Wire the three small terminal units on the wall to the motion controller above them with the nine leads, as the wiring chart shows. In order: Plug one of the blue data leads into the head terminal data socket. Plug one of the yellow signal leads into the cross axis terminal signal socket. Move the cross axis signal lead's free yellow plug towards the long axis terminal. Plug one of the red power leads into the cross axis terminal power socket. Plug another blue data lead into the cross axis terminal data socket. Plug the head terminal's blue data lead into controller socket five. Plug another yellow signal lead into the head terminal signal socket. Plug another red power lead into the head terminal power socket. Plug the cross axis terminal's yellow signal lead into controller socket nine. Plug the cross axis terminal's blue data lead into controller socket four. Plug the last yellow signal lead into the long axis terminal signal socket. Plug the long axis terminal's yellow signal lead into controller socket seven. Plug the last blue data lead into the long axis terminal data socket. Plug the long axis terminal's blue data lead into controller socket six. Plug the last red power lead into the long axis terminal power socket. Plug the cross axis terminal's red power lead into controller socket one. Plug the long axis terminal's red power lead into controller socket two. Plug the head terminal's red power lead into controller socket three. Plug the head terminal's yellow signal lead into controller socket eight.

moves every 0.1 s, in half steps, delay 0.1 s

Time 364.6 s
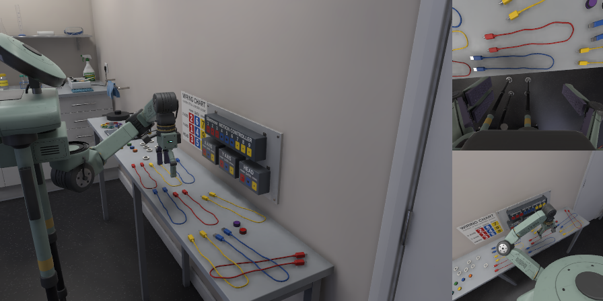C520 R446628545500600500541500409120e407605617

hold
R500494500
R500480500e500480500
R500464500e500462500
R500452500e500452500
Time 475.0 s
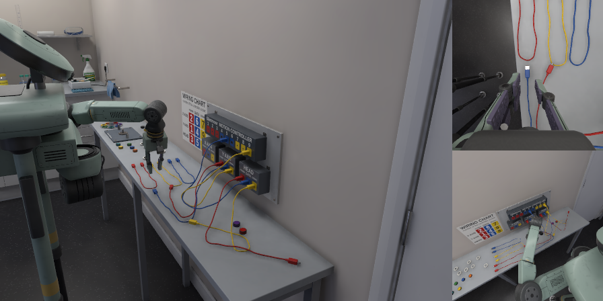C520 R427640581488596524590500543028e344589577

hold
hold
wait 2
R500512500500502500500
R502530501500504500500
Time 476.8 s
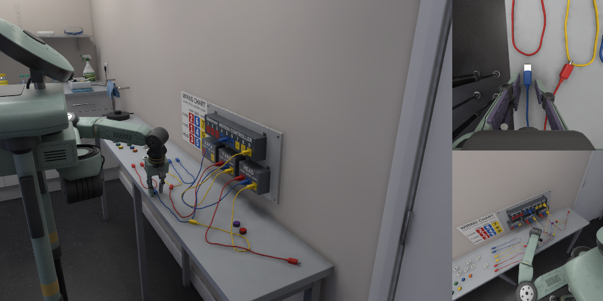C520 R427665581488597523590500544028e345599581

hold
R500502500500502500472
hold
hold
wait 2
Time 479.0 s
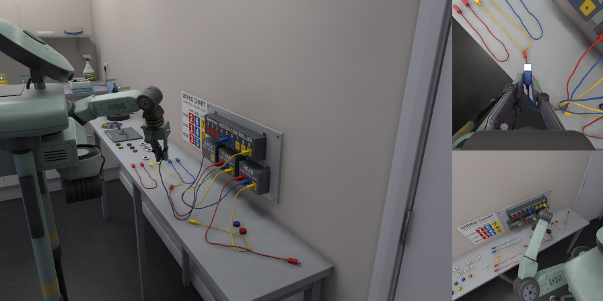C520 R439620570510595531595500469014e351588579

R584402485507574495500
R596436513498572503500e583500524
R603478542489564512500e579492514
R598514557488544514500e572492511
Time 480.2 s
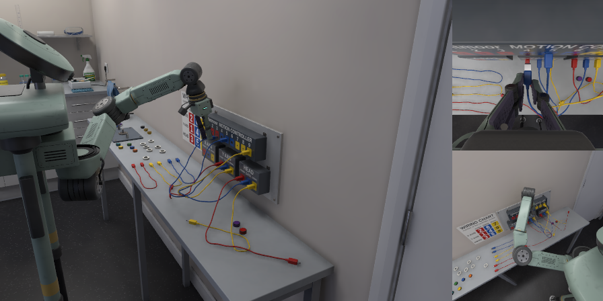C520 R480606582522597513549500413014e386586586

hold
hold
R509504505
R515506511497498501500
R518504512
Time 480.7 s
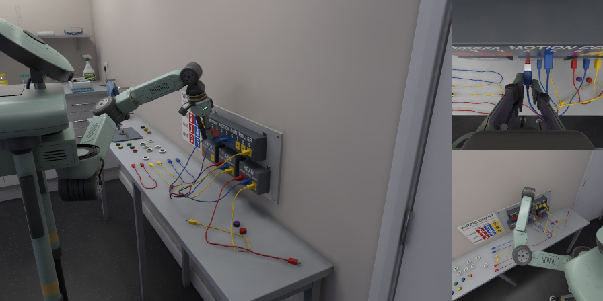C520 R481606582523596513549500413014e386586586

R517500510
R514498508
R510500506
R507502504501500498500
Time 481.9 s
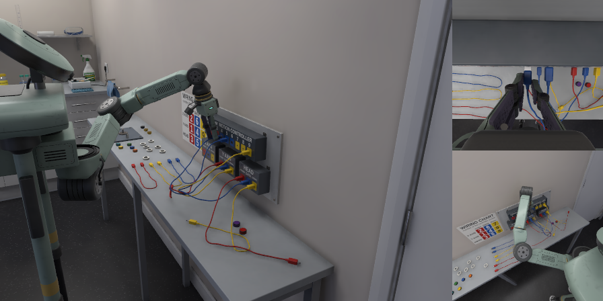C520 R486606585523597513550500413014e390586586

hold
R510502506
hold
hold
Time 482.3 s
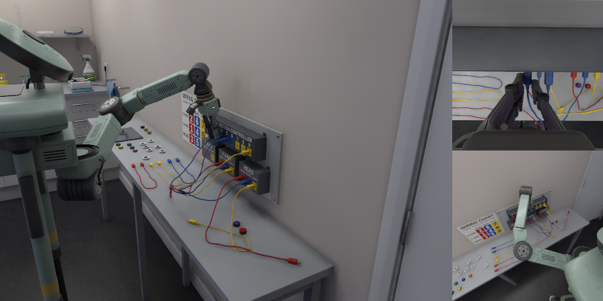C520 R487606586523597513550500413014e392586586

hold
R503502502501500498500
R498502499500500500500
hold
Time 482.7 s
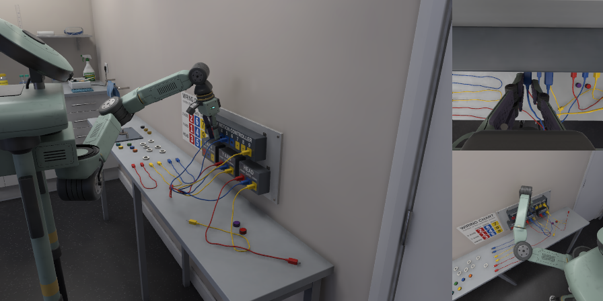C520 R487606586523597513550500413014e392586586

hold
hold
R498502499499500502514
hold
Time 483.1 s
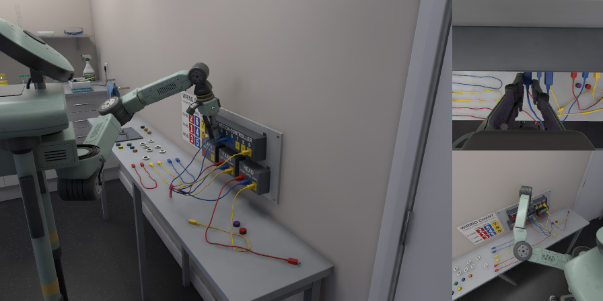C520 R487606586523596513550500413014e391586586

hold
R500498500
hold
hold
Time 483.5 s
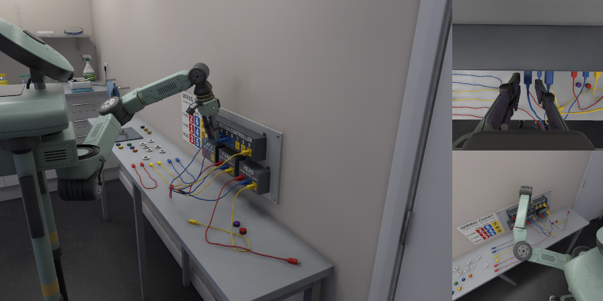C520 R486607586522597512550500413028e391586586

hold
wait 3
R497484498
R488466493501500498500
R465446485504498493500
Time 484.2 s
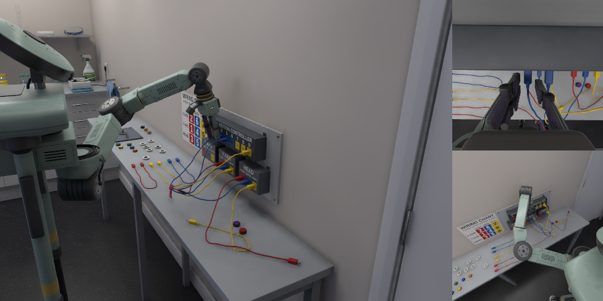C520 R486606586522597512550500413028e391585585

R437440481507494488500
R409454499512482484500
R390474521512470482500
R382492539513460485500
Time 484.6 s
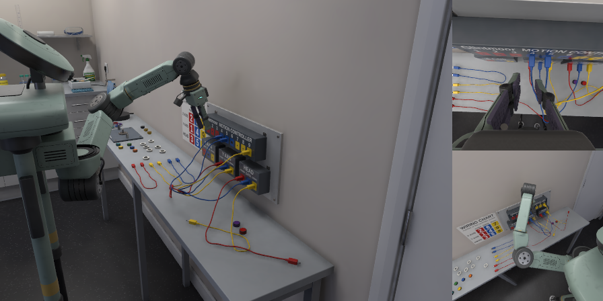C520 R474595583529594519555500416028e379582584

R381498553512454486500
R388506561510450490500
R394514571507448495500
R409526580503448499500
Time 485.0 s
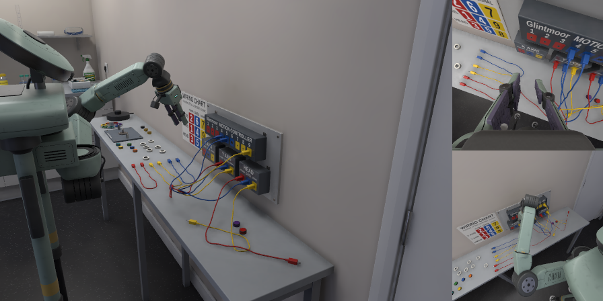C520 R450594593530588537578500437028e354585580

R419538592499446502500
R434548601494448503500
R450554605489450503500
R459560610486452504500
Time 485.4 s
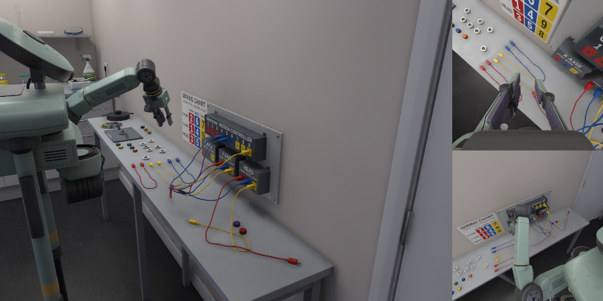C520 R434601611515588545595499469028e344588576

R463562610486452504500
R464562608485452503500
R464564608484452500500
R467570603488454498500
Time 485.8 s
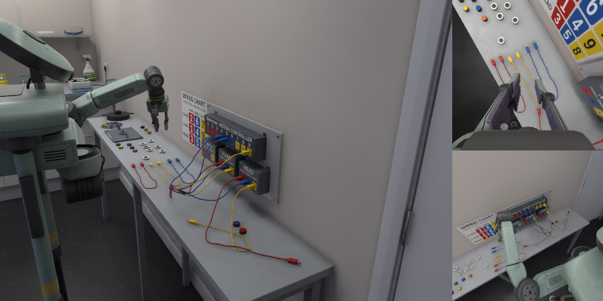C520 R426613634499593537600500503028e349590579

R471574594489456499500
R477576574492462498500
R485574556495468497500
R490568538497474498500
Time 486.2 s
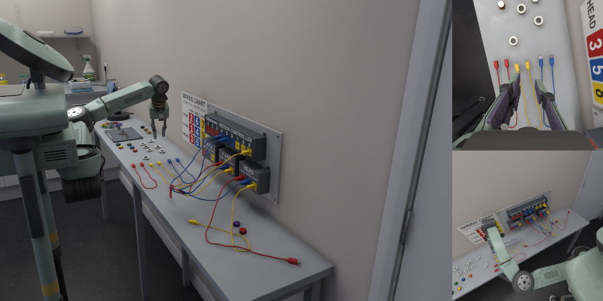C520 R419628653490596526594501534028e356596584

R495556525498480499500
R497540514500486500500
R498526508501492498500
R500512504501496498500
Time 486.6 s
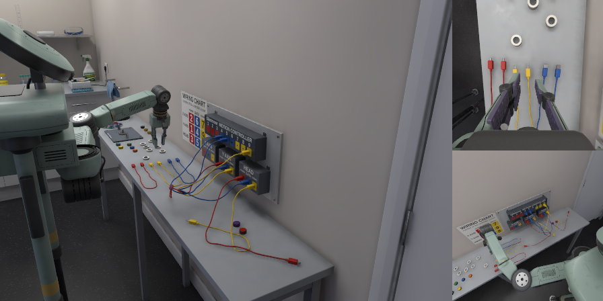C520 R417640659487597522588501548028e359601587

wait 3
R500500500
hold
hold
R502514501
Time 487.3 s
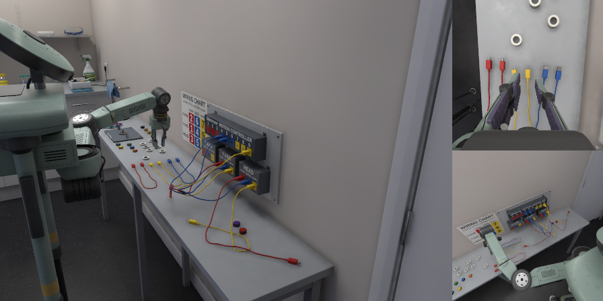C520 R417641659488597522587500550028e359602587

R502530501499498502500
R502554501
R501568498502498501500e490542506
R499574497e486544504
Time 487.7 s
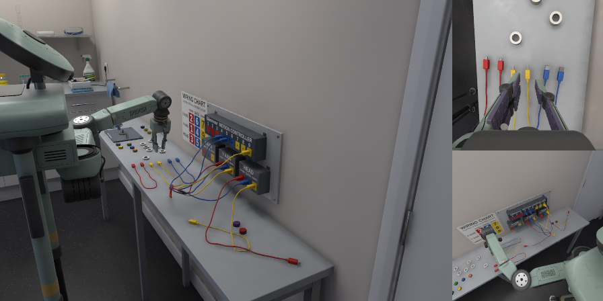C520 R418647659487597522586501550028e359604588

R500566500
R499554502
R500542500
R500528500
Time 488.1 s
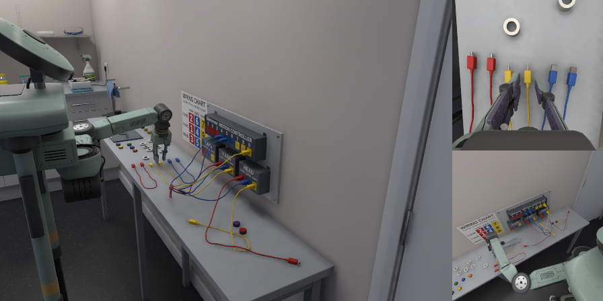C520 R418661659486596523586500551028e357612588

R498518499
R500508500
hold
hold
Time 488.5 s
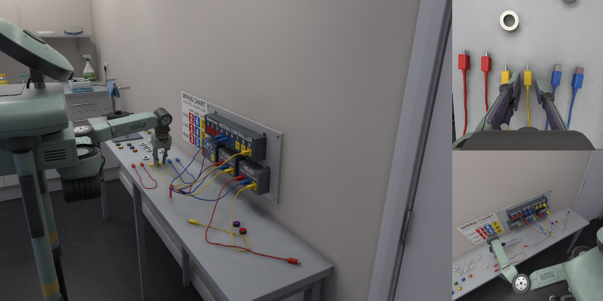C520 R417665659486596523586500551028e356614588

hold
hold
R500504500498500499472
hold
R500504500500500500500
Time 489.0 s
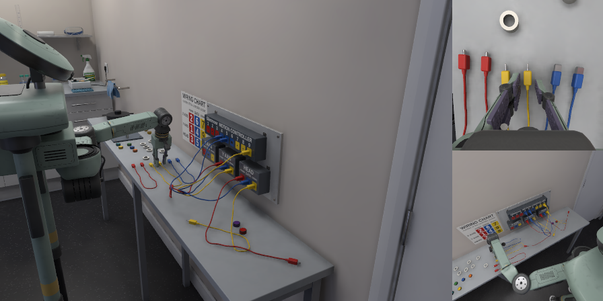C520 R417665659486597522586500551028e357614588

hold
hold
hold
hold
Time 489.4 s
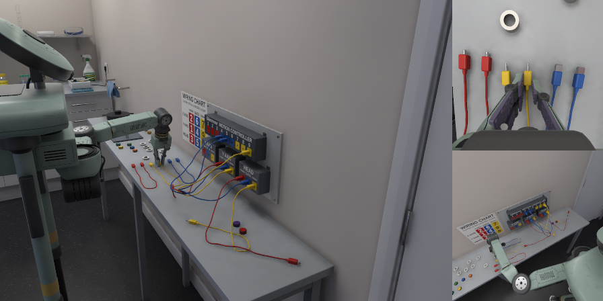C520 R417665659486597522586501551014e356614588

hold
hold
hold
R502484501
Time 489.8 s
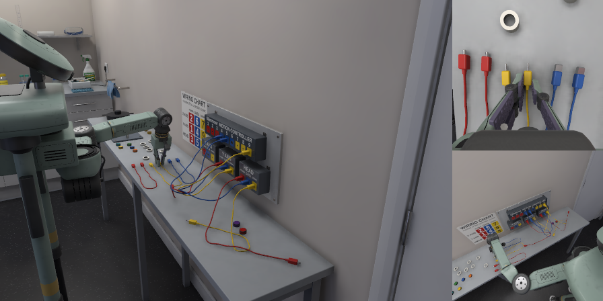C520 R417665659486597522586501551014e356614588

R501462498500502500500
R501424494500508500500
R500398488500518500500
R503378479500532500500
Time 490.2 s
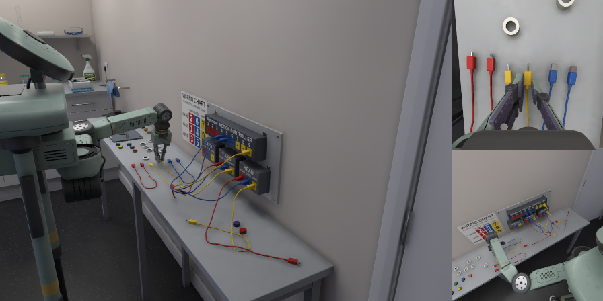C520 R418657659487597523587501549014e356610588

R505370466500546500500
R510376450502552501500e476452477
R513384436504554500500
R516394422506556501500
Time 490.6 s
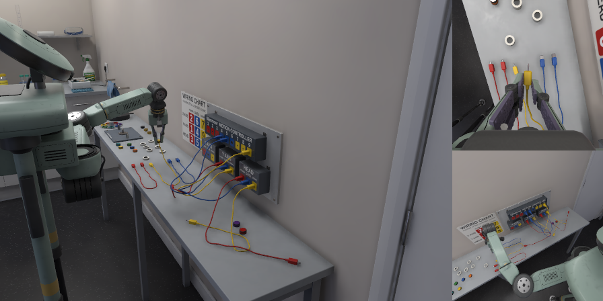C520 R419631652494596527598500522014e353598584

R518400411509558500500
R523408401509562500500
R529424395505564498500
R542456388500564500500
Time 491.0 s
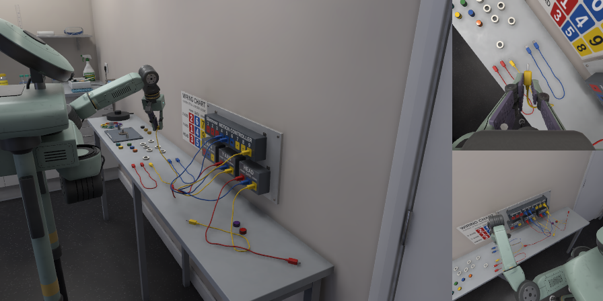C520 R422610634506594533598500481014e345591578

R550492386495562502500e491500495
R560526389491558504500e500498500
R563548396490552506500e512508511
R572566405490548506500
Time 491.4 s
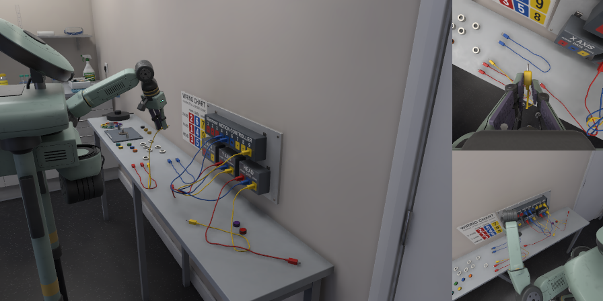C520 R432606611518595527580501441014e343590576

R576576421490544506500
R584588440494538503500
R587590464496530503500
R584578494498520499500
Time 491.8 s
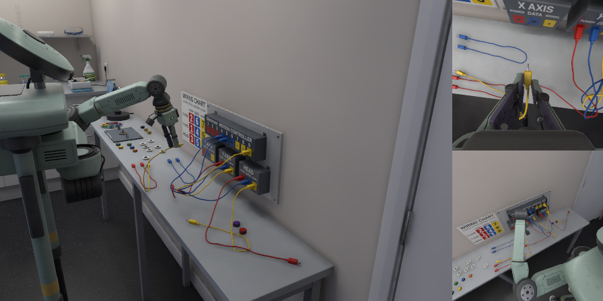C520 R448621595521597516558501419014e351596582

R580562513498512499500
R570540526
R560520529501502498500
R541506525
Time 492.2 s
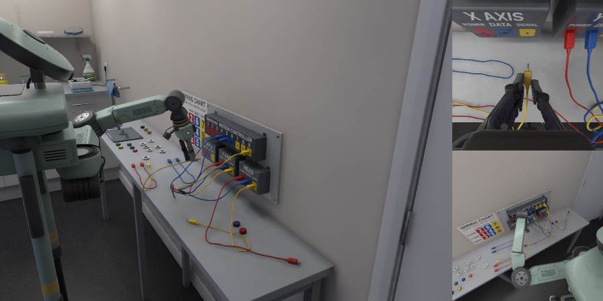C520 R464634595521597512549500413014e364601588

R527502517
R515500511
hold
hold
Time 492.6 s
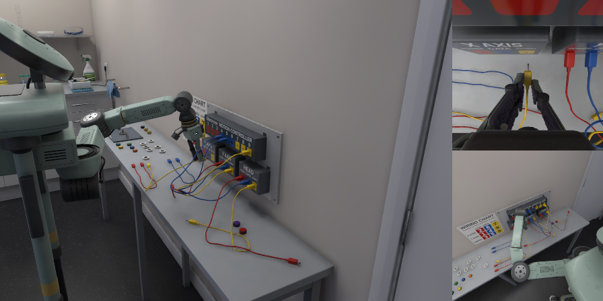C520 R470635599522597512549500413014e370601590

hold
hold
R508500507500498500500
R514500512500496500500
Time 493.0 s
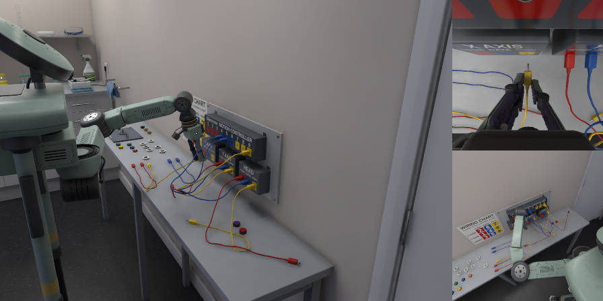C520 R470635599522597512549500413014e370601590

R518500512
R516500509
R514500508503500499500
R510500506
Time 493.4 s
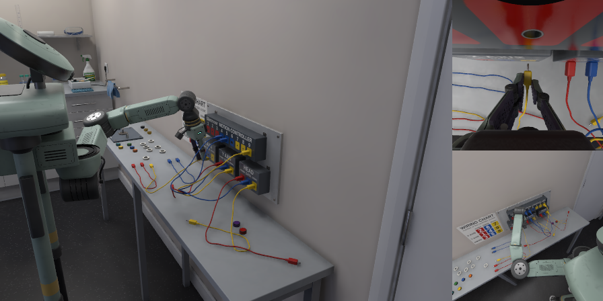C520 R473635602522597513551500414014e373601590

R507500504
R506500506
hold
hold
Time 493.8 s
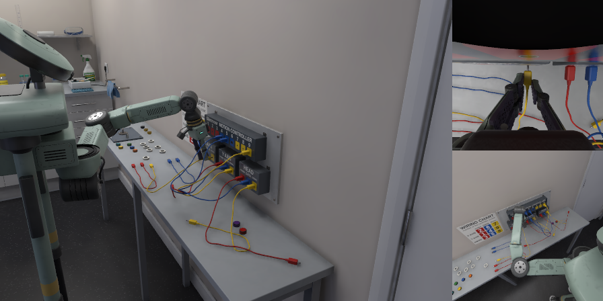C520 R475635602522597513550501414014e374600590

hold
R512500507
R521502512502500497500
R519502511
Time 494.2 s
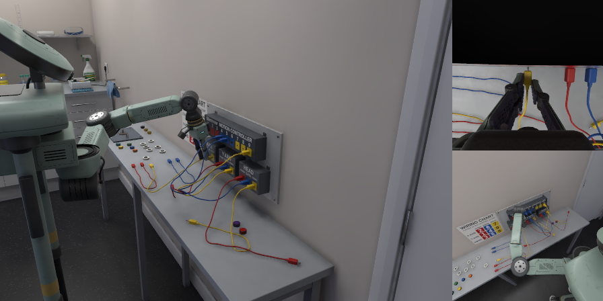C520 R476635603522597513550500414014e375600590

R515502511
hold
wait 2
R503500502
R498500499500500500500
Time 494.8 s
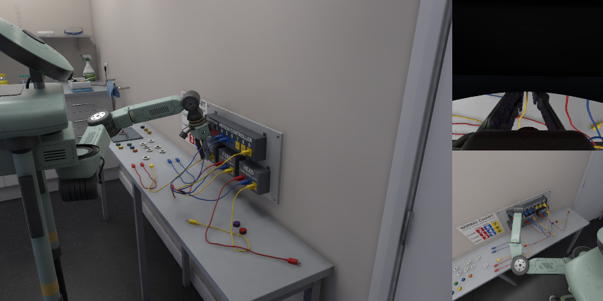C520 R477635604522597513550500414014e377600590

R497500498
hold
hold
R497500498499500502514
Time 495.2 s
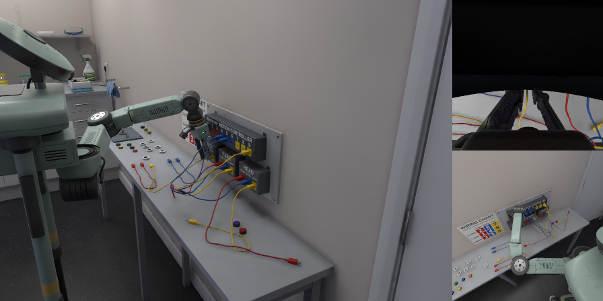C520 R477635604522596514550500414014e376600590

hold
hold
R499500502
hold
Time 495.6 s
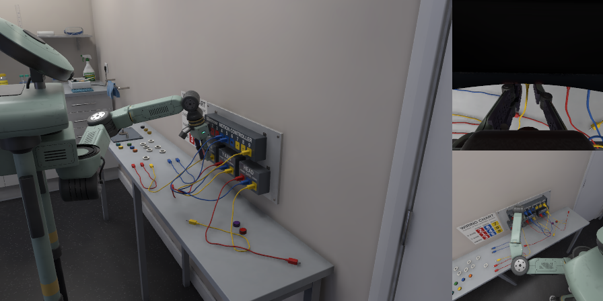C520 R477635603522597513550500414026e376600590

hold
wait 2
R497484498
R490468494501500498500
R469448485502498497500
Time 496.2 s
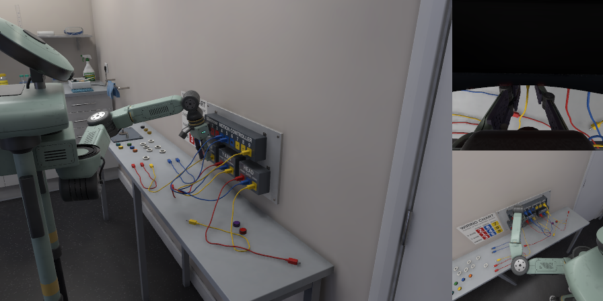C520 R476634603522597513550500414028e376600590

R445440479503494495500
R414446491503482495500
R392468508501468498500
R384486527497456501500
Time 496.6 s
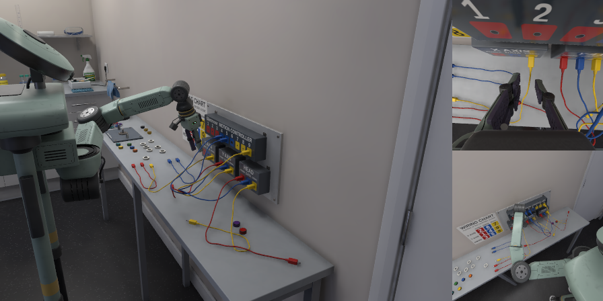C520 R466623601524596517555501417028e366595587

R384496538496448503500
R386500553496442503500
R390502565496440503500
R402504576496440503500
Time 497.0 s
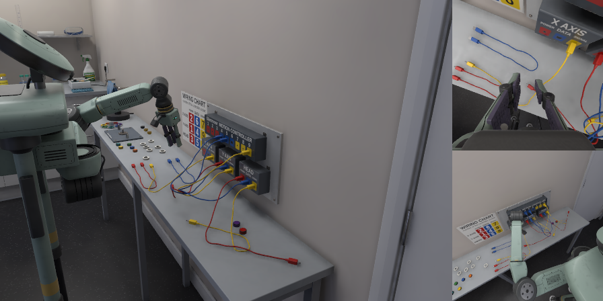C520 R442621608517596523581500441028e348594580

R410504587498438503500
R424506595499438502500
R431510603499436502500
R439520601499438502500
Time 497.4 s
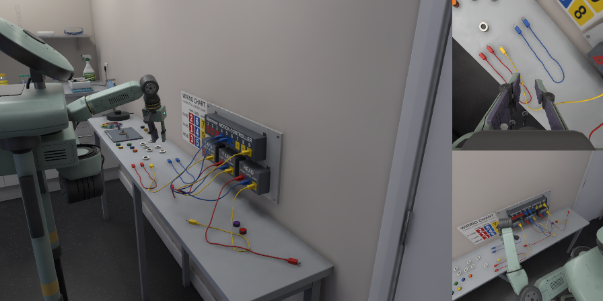C520 R423622625505597525598499481028e341593576

R445532598502440501500
R461548574503452502500
R470560557502462501500
R483562534502474501500
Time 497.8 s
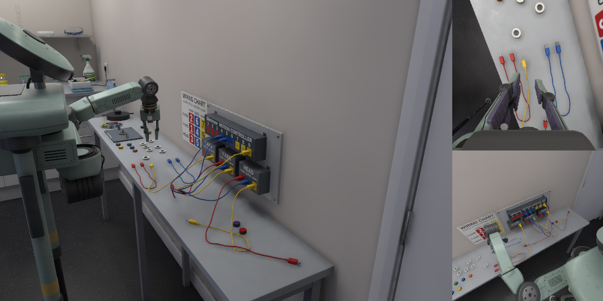C520 R412628644494597525598500522028e344593578

R491554520503482499500
R494540510503488499500
R496526507
R498514503500498500500
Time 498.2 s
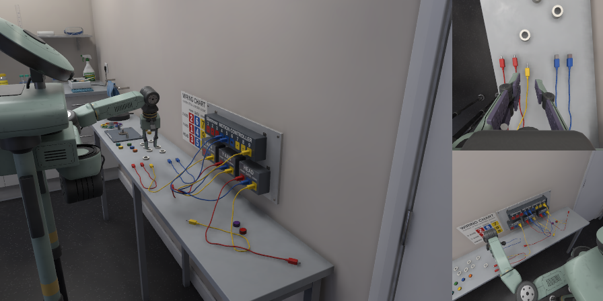C520 R409639650491597524593500536028e345597580

hold
hold
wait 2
R502514501
R502530501
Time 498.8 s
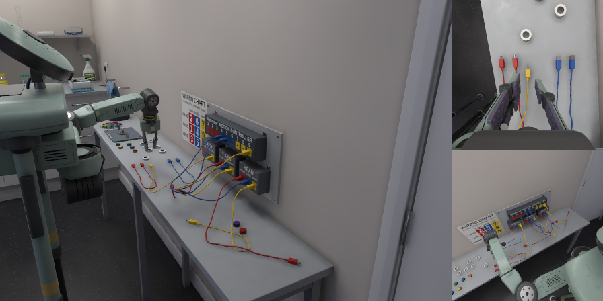C520 R409641650491597524593500537028e345598580

R501554503500498500500
R499568502
R499574502
R500566500
